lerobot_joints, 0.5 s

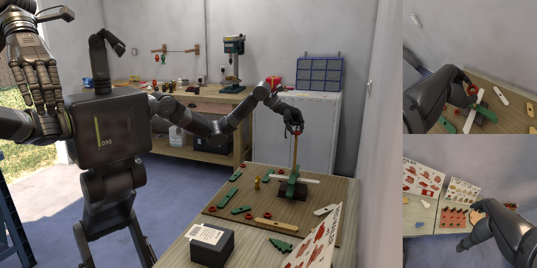R joints 123 45 -66 86 -95 111 -141, 439 -261 603, 0 0 -100, 100 0 0, 96, tips 15 -12 123, 21 106 124, 4 106 125, -13 107 122, -28 104 102. L joints 0 53 52 103 36 -92 55, 342 672 302, 48 -12 -87, -25 -97 0, 15, tips 16 -25 124, 15 -67 125, 7 -44 65, -10 -42 58, -21 -41 53. Torso joints 356. Base. Camera 1117 -381 739, -77 55 -33, 60 80 -4
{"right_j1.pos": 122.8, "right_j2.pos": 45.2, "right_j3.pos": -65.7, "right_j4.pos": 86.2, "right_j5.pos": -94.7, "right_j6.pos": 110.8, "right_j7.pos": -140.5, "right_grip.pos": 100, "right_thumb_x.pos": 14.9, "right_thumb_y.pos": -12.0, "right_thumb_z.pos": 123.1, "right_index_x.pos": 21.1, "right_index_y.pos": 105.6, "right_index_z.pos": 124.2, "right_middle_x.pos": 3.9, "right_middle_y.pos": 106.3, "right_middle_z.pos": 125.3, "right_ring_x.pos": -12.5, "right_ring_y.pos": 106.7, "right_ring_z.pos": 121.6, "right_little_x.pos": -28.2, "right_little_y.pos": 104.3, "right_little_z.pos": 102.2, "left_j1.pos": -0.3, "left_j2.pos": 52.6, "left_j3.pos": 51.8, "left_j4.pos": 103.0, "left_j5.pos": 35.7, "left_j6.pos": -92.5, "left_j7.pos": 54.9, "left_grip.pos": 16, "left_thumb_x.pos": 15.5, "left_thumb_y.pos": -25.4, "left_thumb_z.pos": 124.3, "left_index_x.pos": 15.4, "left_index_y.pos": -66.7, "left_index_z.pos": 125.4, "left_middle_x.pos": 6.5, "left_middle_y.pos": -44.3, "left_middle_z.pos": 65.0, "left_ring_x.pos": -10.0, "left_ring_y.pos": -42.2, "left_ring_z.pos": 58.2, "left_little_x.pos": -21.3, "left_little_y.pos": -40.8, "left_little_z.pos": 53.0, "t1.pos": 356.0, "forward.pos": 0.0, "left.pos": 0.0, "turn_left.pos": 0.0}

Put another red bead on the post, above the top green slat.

{"right_j1.pos": 122.8, "right_j2.pos": 45.2, "right_j3.pos": -65.7, "right_j4.pos": 86.2, "right_j5.pos": -94.7, "right_j6.pos": 110.8, "right_j7.pos": -140.5, "right_grip.pos": 100, "right_thumb_x.pos": 14.9, "right_thumb_y.pos": -12.0, "right_thumb_z.pos": 123.1, "right_index_x.pos": 21.1, "right_index_y.pos": 105.6, "right_index_z.pos": 124.3, "right_middle_x.pos": 3.9, "right_middle_y.pos": 106.3, "right_middle_z.pos": 125.3, "right_ring_x.pos": -12.6, "right_ring_y.pos": 106.7, "right_ring_z.pos": 121.6, "right_little_x.pos": -28.2, "right_little_y.pos": 104.3, "right_little_z.pos": 102.2, "left_j1.pos": -1.0, "left_j2.pos": 51.1, "left_j3.pos": 51.9, "left_j4.pos": 103.1, "left_j5.pos": 35.0, "left_j6.pos": -91.2, "left_j7.pos": 54.4, "left_grip.pos": 1, "left_thumb_x.pos": 16.3, "left_thumb_y.pos": -30.0, "left_thumb_z.pos": 123.1, "left_index_x.pos": 16.0, "left_index_y.pos": -61.1, "left_index_z.pos": 124.3, "left_middle_x.pos": 6.5, "left_middle_y.pos": -44.3, "left_middle_z.pos": 65.0, "left_ring_x.pos": -10.2, "left_ring_y.pos": -42.3, "left_ring_z.pos": 57.6, "left_little_x.pos": -20.8, "left_little_y.pos": -40.8, "left_little_z.pos": 53.2, "t1.pos": 356.0, "forward.pos": 0.0, "left.pos": 0.0, "turn_left.pos": 0.0}
